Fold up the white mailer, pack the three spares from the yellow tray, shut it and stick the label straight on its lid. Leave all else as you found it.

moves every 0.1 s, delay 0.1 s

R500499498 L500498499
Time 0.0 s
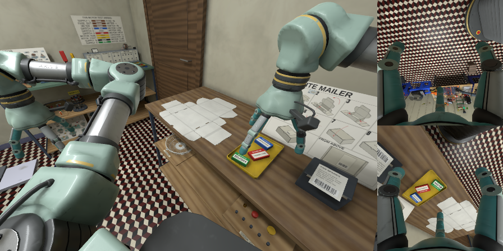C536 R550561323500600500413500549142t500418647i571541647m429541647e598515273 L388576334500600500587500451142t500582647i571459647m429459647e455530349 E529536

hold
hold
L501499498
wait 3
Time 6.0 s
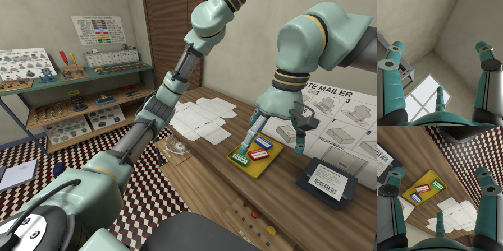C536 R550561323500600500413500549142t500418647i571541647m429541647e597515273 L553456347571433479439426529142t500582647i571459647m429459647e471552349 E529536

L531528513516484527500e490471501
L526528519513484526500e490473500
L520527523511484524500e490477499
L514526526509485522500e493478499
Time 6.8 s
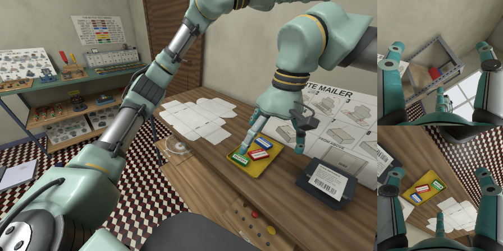C536 R550561323500600500413500549142t500418647i571541647m429541647e597515273 L568476361599484497484402492142t500582647i571459647m429459647e465537349 E529536

L498513521502489512500e496490498
L497510518502491510500e497491498
L497507514502493508500e500492499
L497505509501495505500
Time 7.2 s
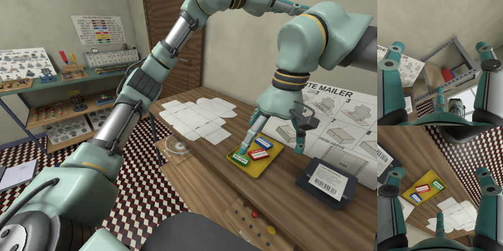C536 R550561323500600500413500549142t500418647i571541647m429541647e597515273 L567481369600497508498401488142t500582647i571459647m429459647e463533349 E529536

L498502505
L499501501500498502500
L500499499500499501500
hold
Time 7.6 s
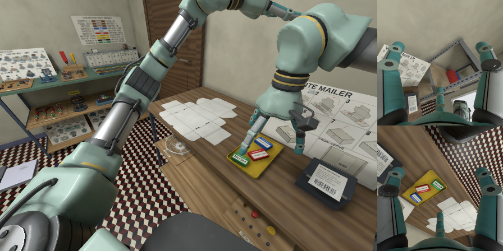C536 R550561323500600500413500549142t500418647i571541647m429541647e597515273 L567483372599501512502401488142t500582647i571459647m429459647e463533349 E529536

hold
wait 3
L501498496
L501497496
hold
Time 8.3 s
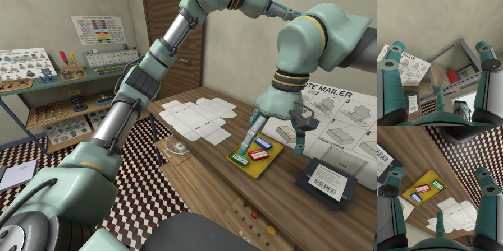C536 R550561323500600500413500549142t500418647i571541647m429541647e597515273 L567483371599501512502401488142t500582647i571459647m429459647e463533348 E529536

L500498497
hold
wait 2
L500500499
L502507500499500503500
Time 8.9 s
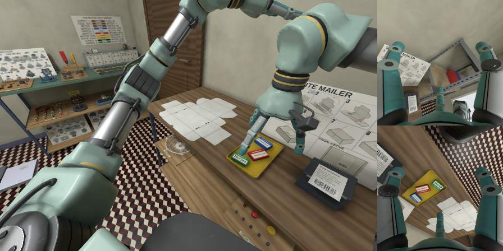C536 R550561323500600500413500549142t500418647i571541647m429541647e597515273 L567482371599501512502401488142t500582647i571459647m429459647e463533348 E529536

L505523504497499508500
L508544508495498516500
L509567513492497523500e504506500
L506589516489496531500e505506500
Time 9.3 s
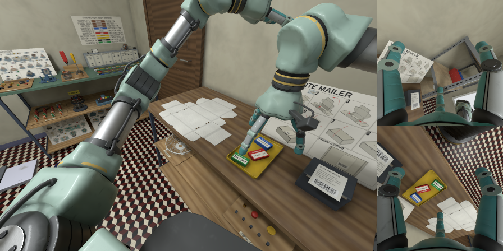C536 R550561323500600500413500549142t500418647i571541647m429541647e597515273 L569492373598512513513401491142t500582647i571459647m429459647e463533349 E529536

L498606517485494537500e507508501
L487617517482493542500e505507500
L474621514480491544500e506507501
L461619511479490545500e504508500
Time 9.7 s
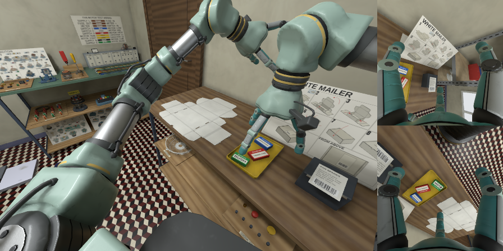C536 R550561323500600500413500549142t500418647i571541647m429541647e597515273 L567528379584553513552415509142t500582647i571459647m429459647e463536349 E529536

L451610506479488544500e506508501
L444597501479487542500e506507501
L443581496480487538500e507506501
L446564494482488533500e506505500
